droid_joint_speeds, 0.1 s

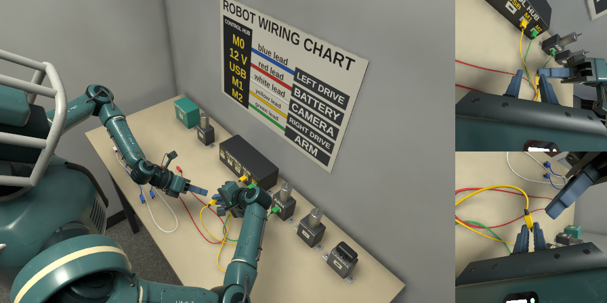R joints 48 24 -54 76 96 -73 20, 481 -8 104, -17 75 -64, -13 63 77, 11. L joints 77 38 -114 123 3 -57 -43, 449 42 122, 70 -40 -59, 1 -82 57, 34. Torso joints 496. Base. Camera 123 -541 954, 43 57 -70, 80 -61 0

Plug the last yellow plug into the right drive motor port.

[-0.16, 0.06, 0.09, 0.17, -0.10, 0.38, 0.31, 1.00, -0.02, -0.18, 0.06, -0.07, 0.07, -0.10, 0.00, 0.69, 0.000, 0.000, 0.000, 0.00]
